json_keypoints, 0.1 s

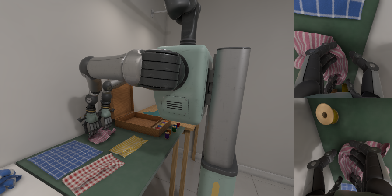R 657 -136 35, 12 0 -99, -99 -1 -12, 31, tips 0 -25 145, 23 24 146, 0 24 147, -23 24 147. L 651 -7 33, 11 -1 -99, 99 1 11, 31, tips 0 25 145, 23 -24 147, 0 -23 147, -23 -24 147. Base. Camera -90 622 437, 45 -88 -16, -88 -47 5
{"right": {"points": [642.1, -135.4, 154.0, 682.3, -135.3, 38.1, 631.6, -135.9, 31.7], "thumb": [0.0, -25.3, 144.9], "index": [23.0, 24.2, 146.1], "middle": [0.0, 23.6, 146.7], "ring": [-23.0, 23.8, 146.5]}, "left": {"points": [638.4, -6.0, 152.8, 676.5, -6.4, 36.2, 626.0, -7.1, 30.7], "thumb": [0.0, 25.3, 145.3], "index": [23.0, -23.8, 146.6], "middle": [0.0, -23.2, 146.9], "ring": [-23.0, -23.7, 146.7]}, "base": [0.0, 0.0, 0.000]}

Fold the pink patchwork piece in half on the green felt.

{"right": {"points": [641.2, -134.9, 163.9, 681.5, -134.8, 48.0, 630.9, -135.3, 41.7], "thumb": [0.0, -25.4, 144.9], "index": [23.0, 24.4, 146.1], "middle": [0.0, 23.7, 146.7], "ring": [-23.0, 24.2, 146.2]}, "left": {"points": [636.9, -6.0, 162.8, 675.0, -6.4, 46.2, 624.5, -7.0, 40.8], "thumb": [0.0, 25.4, 145.2], "index": [23.0, -24.1, 146.6], "middle": [0.0, -23.6, 147.0], "ring": [-23.0, -24.0, 146.9]}}
